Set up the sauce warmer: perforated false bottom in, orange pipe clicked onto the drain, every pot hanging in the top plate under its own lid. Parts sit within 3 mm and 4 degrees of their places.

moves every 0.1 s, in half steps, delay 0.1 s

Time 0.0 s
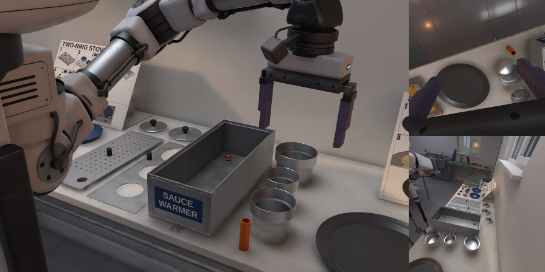C523 R535558392500600500418500557110e473524453

hold
B501502500
B504506501
B509512503
B513518505
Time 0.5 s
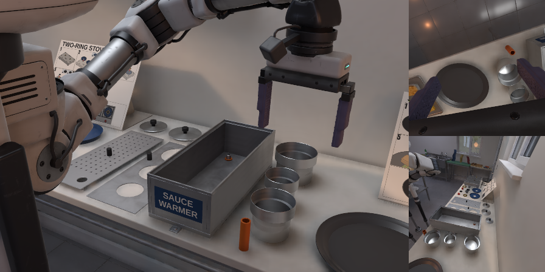C523 R534558393500600500418500557110e472524454

B517524506
B521529506
B524534507
B527538508
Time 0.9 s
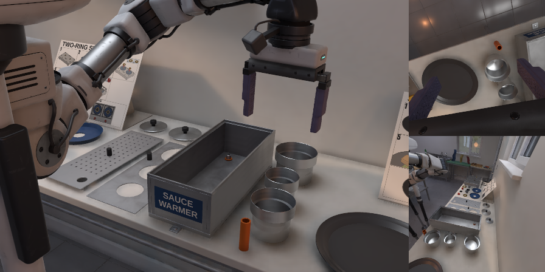C523 R529558407500600500417500555110e467524466

B529541510
B530542510
B531544510
B531544510
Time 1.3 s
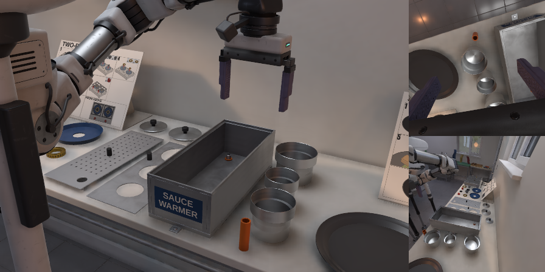C523 R519558431500600500415500553110e456524487

B531544510
B530542510
B528540509
B526537508
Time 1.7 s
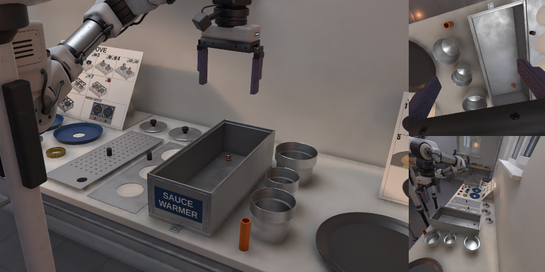C523 R509558455500600500414500550110e444524509

B523533507
B520528507
B516522506
B512517504
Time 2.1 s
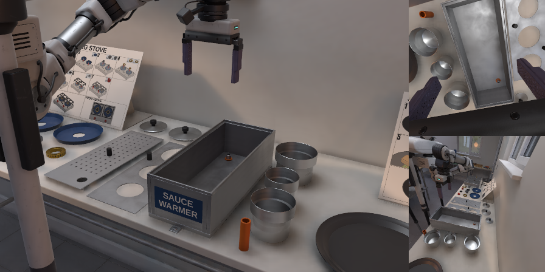C523 R500558472500600500413500549110e434524526

B508511502
hold
hold
hold
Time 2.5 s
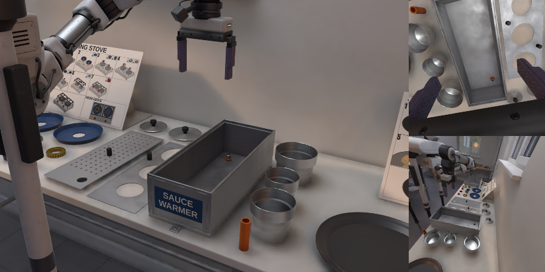C523 R498558477500600500412500548110e430524532

hold
hold
R508518514500502500496
R517538529500506500489
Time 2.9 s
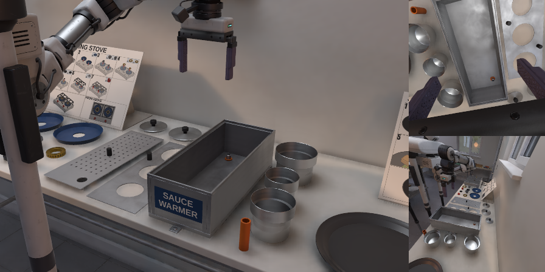C523 R498559477500600500412500548110e430524532

R528558547500508500500
R533570557500508500482
R537578559500510500500
R538580560500512500493
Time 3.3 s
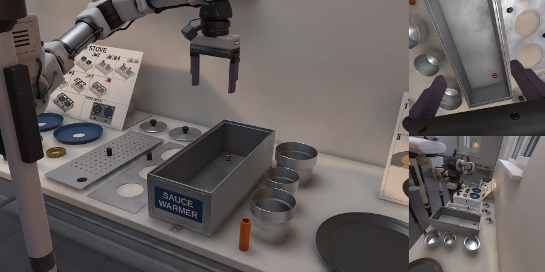C523 R504571487500600500415500553092e431532536

R537578562500512500500
R536578564501510498493
R535576561501510498500
R534572556501510498497
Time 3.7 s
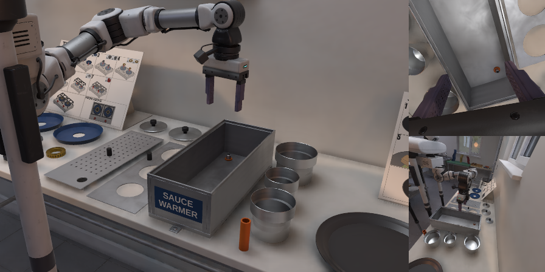C523 R512587500500600499420500560078e431542539

R529558545
R520540533502504501500
R510520515
hold
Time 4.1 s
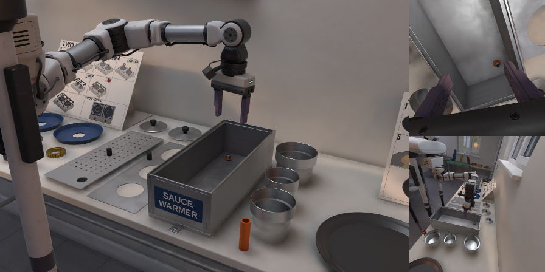C523 R517598508499600500423500563075e433549540

R500500500
hold
R496500502500498500497
R481502505500484500500
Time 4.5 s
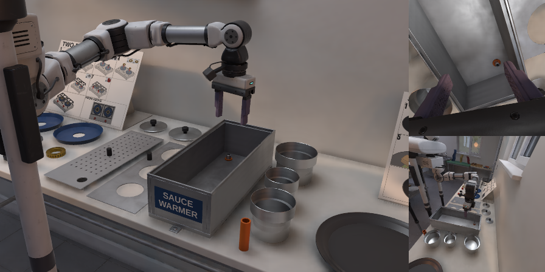C523 R517599508500600500423500563075e433549540

R462506509501464498500
R441512516501444498500
R426516518498430499500
R418518520497422501487
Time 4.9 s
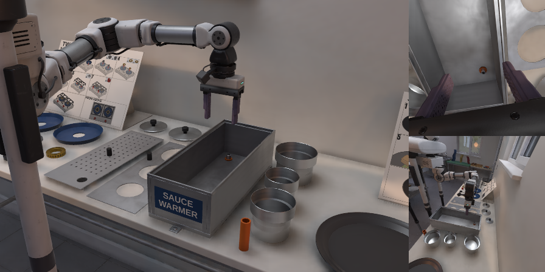C523 R508600511500600501408500538072e426549543

R415518521499418502482
R415518521500418500500
R415520521500418500496
R417520522500420500500
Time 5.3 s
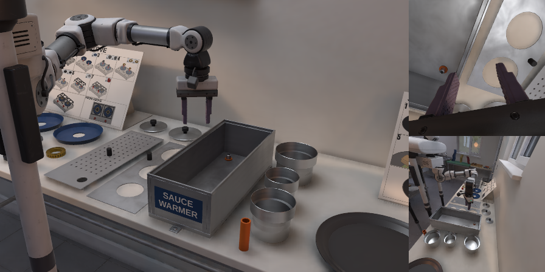C523 R491604515501600500402501481050e408548547

R417522522499420502500
R415524521499418502500
R415524521500418500497
R415524521500420500500
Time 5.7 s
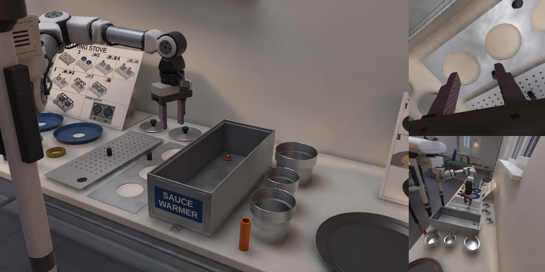C523 R473609519500600500428500430047e389546548

R415526521500420500500
R415526521500418500500
R417526522500418500500
R417526522500420500500
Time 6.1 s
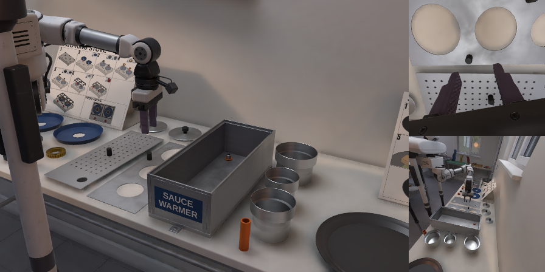C523 R456614524500600500479501402047e370545544

R415526521499420502496
R415526521499420502500
R417526522500420500500
R418526520500422500500
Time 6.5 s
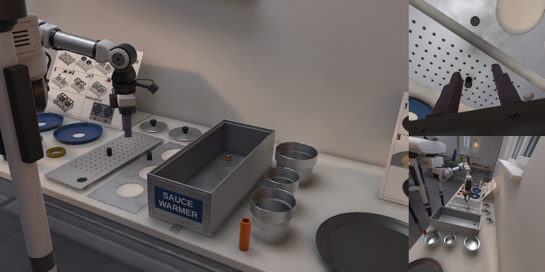C523 R438620528500600500535500406043e352544536

R424526517500428500500
R445526514502446501500
R467528508502466501500
R485518505
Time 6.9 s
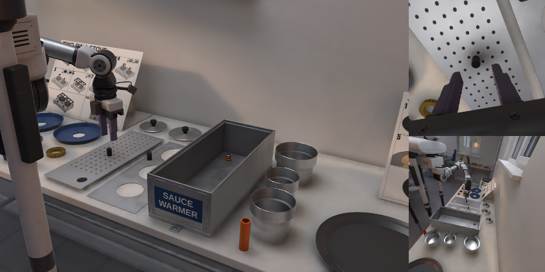C523 R425625532500600500573500431043e338544525

R495508501499496502500
hold
R500500500500500500500
hold
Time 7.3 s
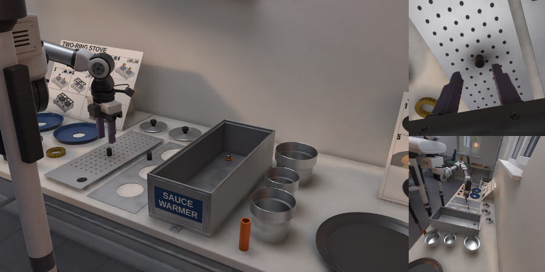C523 R423627532499600500576501434043e337545525

R501502498
R504516498
R507530497498502499500e509526512
R507538497
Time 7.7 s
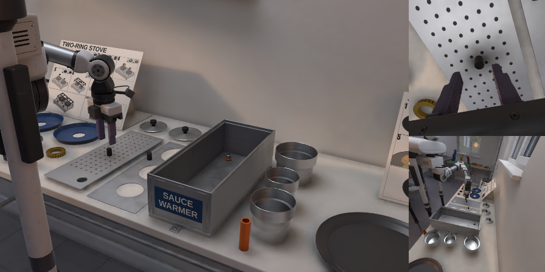C523 R424629532500600500575500434043e337545525

R504540500500502500482
R502534501500500500500
R500526500
R498514499
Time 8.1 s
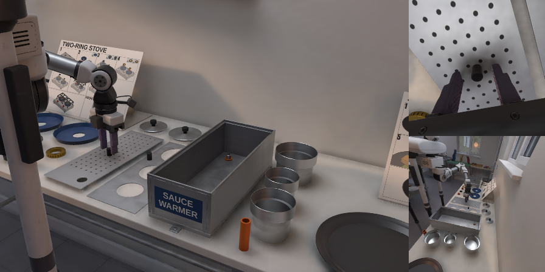C523 R425636532500600499575500434043e338551528

hold
R500500500
R500500500500500500475
hold
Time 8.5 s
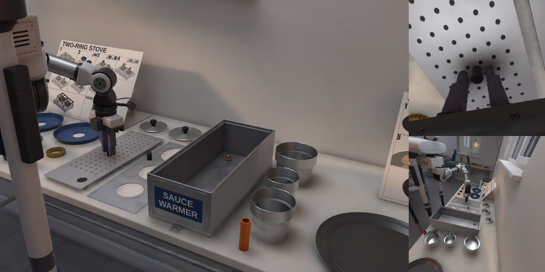C523 R425638531500600499575500434018e338552528

hold
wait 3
R500474500
R502444501
R502412501500502500500
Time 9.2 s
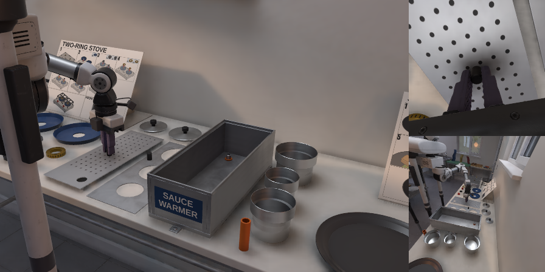C523 R425636531500600499575499434015e338551528

R507392497500506500500
R521390489501522498500
R539402482501540498500
R553422474500554500500
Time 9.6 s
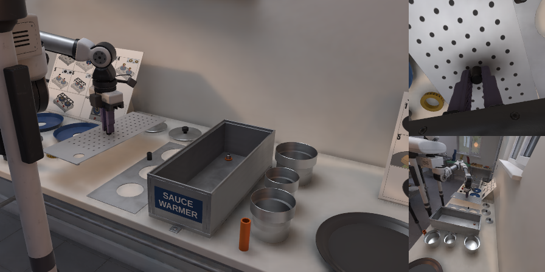C523 R426616530500600499570499429015e337540524

R563440470500562500500
R564454468500566500500
R564464468501566498500
R564474468501566498500e569510544
